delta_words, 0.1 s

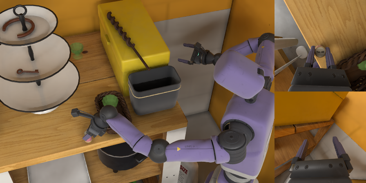R 229 1146 1355, -85 19 50, 34 -53 77, 68. L -183 1162 883, -51 85 15, 27 0 96, 28. Camera 1200, 1 72 69, 100 -1 0

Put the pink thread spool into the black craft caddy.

R right 0 L up 3 close 28
